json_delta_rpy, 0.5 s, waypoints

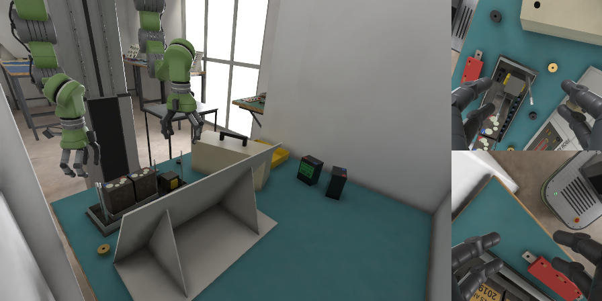R 330 -218 91, -1 0 -100, -75 66 0, 60, tips 18 -37 138, 18 38 138, -18 38 139, -18 -38 139. L 498 51 197, 0 1 -100, 88 47 1, 84, tips 18 50 147, 18 -50 146, -18 -50 147, -18 50 147. Base. Camera 1060 -357 494, -59 67 -45, 72 69 7

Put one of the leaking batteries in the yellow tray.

{"right": {"position": {"x": 0.1, "y": -0.6, "z": -0.1}, "rotation": {"roll": 0.1, "pitch": 0.0, "yaw": 0.0}, "thumb": {"thumb_x": 0.0, "thumb_y": 0.7, "thumb_z": -0.2}, "index": {"index_x": 0.0, "index_y": -0.6, "index_z": 0.0}, "middle": {"middle_x": 0.0, "middle_y": -0.1, "middle_z": 0.1}, "ring": {"ring_x": 0.0, "ring_y": 0.4, "ring_z": 0.1}}, "left": {"position": {"x": -10.3, "y": -140.9, "z": -27.4}, "rotation": {"roll": -0.5, "pitch": 0.1, "yaw": -21.5}, "thumb": {"thumb_x": 0.0, "thumb_y": 0.1, "thumb_z": 0.0}, "index": {"index_x": 0.0, "index_y": 0.0, "index_z": -0.2}, "middle": {"middle_x": 0.0, "middle_y": 0.2, "middle_z": -0.3}, "ring": {"ring_x": 0.0, "ring_y": -0.1, "ring_z": -0.1}}, "base": {"forward": 0.1, "left": 0.0, "turn_left": 0.0}}
